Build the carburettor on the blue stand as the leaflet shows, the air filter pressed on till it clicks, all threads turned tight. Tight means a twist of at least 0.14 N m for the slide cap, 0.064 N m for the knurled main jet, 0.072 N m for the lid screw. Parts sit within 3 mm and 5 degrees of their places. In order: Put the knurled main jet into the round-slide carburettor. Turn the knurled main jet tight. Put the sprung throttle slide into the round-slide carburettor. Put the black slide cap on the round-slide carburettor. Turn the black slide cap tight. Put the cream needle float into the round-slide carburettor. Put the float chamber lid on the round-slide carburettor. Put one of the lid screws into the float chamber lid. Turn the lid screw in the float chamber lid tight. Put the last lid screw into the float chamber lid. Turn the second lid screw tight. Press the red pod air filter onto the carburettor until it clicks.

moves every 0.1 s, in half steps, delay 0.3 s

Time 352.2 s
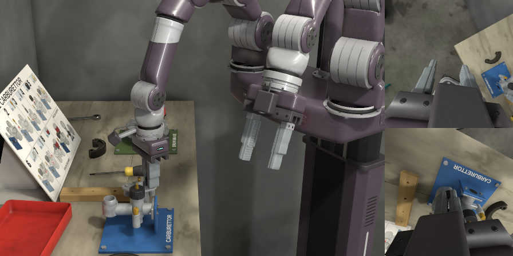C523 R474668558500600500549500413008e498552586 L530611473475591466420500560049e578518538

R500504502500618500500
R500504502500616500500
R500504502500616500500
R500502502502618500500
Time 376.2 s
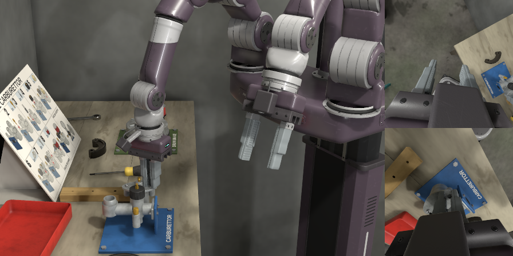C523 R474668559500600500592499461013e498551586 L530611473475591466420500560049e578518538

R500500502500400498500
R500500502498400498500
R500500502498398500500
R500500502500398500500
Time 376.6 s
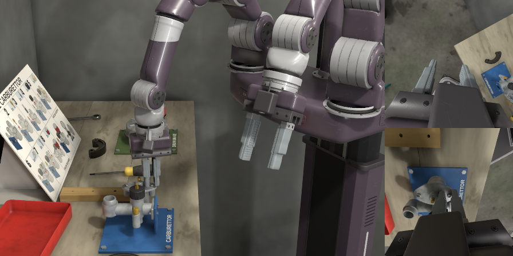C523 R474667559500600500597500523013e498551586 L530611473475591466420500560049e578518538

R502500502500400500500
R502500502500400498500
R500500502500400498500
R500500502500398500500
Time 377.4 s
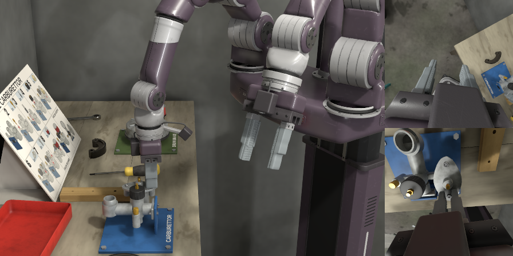C523 R474668558500600501477499597013e498551586 L530611473475591466420500560049e578518538

R501504504500476500500
hold
R501504504500508500500
R501504504500540500500
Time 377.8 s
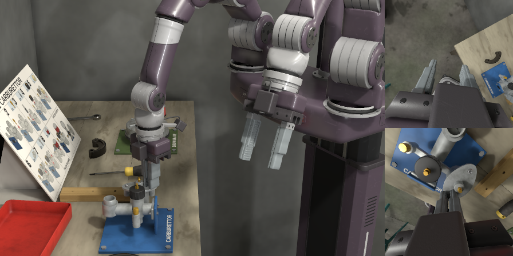C523 R474668558499600500425499566008e498552586 L530611473475591466420500560049e578518538

R501504504500572500500
R501504504500588500500
R501504504502594500500
R501504504502596500500
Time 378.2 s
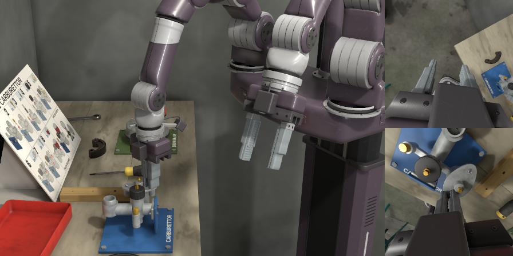C523 R474668558500600500431500573008e498552586 L530611473475591466420500560049e578518538

R503504503502596500500
R503504503502596500500
R503504503500594500500
R503504503500594500500
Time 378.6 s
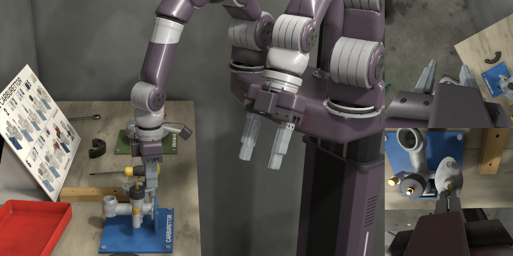C523 R474668558500600500488500599008e498552586 L530611473475591466420500560049e578518538

R503504503500594500500
R502504502502586500500
R502504502502578500500
R500504502500574500500
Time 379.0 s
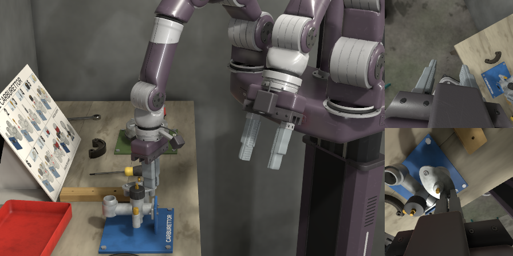C523 R474668558500600500553500585008e498552586 L530611473475591466420500560049e578518538

R500504502500574500500
R500504502500572500500
R500504502500572500500
R500504502502572500500
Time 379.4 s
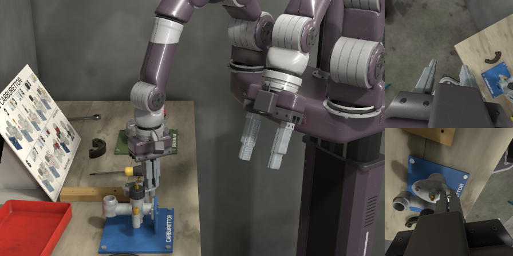C523 R474668558500600500587499549008e498552586 L530611473475591466420500560049e578518538

R500504502502572500500
R500504502500572500500
R500506502500570500500
R500504502502544500500
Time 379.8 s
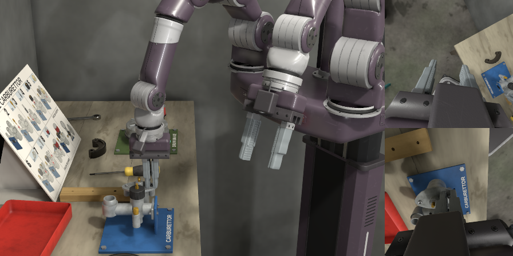C523 R474668558500600500600500500008e498552586 L530611473475591466420500560049e578518538

R501504504502518500500
R501504504500506500500
hold
R501504504500502500510
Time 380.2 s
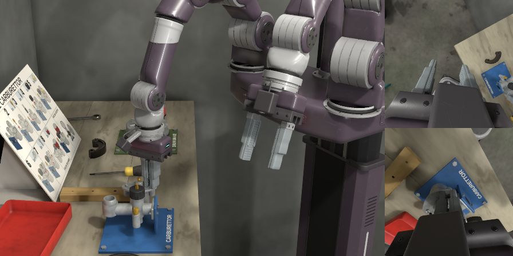C523 R474668558500600500588500453008e498552586 L530611473475591466420500560049e578518538

R501504504500502500505
R501504504500494500500
R501500504500456498500
R501496504500416498500
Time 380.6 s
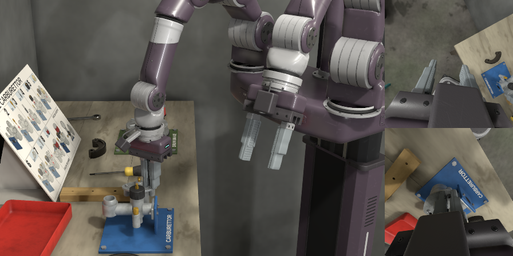C523 R474668558500600500587500451017e498552586 L530611473475591466420500560049e578518538

R500496502500394500500
R502496502500390500500
R502498502500390498500
R500498502500388498500
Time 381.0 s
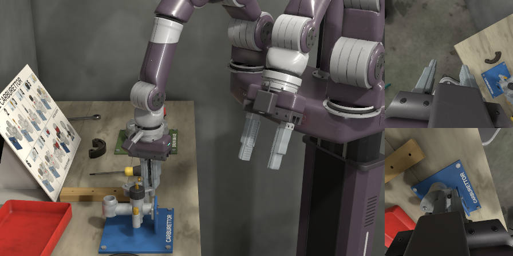C523 R474668559501600500598499480013e498552586 L530611473475591466420500560049e578518538

R500500502500388498500
R500504502498390500500
R500504502498390500500
R503504503500396498488
